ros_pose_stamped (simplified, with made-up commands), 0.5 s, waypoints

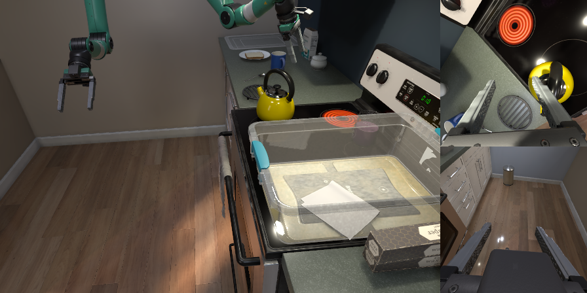R 534 -200 1112, 84 0 -54, 0 -100 0, 80. L 322 582 1169, -9 38 -92, 73 -61 -32, 66. Base. Camera 1426 187 1522, -83 6 -56, 10 99 -3
right_pose: {position: {x: 0.5340, y: -0.2002, z: 1.1116}, orientation: {x: -0.878, y: -0.001, z: -0.479, w: 0.001}}
right_gripper: {position: 0.0800}
left_pose: {position: {x: 0.3225, y: 0.5818, z: 1.1686}, orientation: {x: -0.897, y: -0.397, z: -0.037, w: 0.193}}
left_gripper: {position: 0.0663}
base: {forward: 0.0000, left: 0.0000, turn_left: 0.000}

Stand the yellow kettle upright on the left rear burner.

right_pose: {position: {x: 0.5346, y: -0.1997, z: 1.1116}, orientation: {x: -0.878, y: 0.000, z: -0.479, w: 0.000}}
left_pose: {position: {x: 0.3237, y: 0.5822, z: 1.1687}, orientation: {x: -0.897, y: -0.397, z: -0.039, w: 0.193}}
base: {forward: -0.1047, left: -0.0121, turn_left: -0.188}
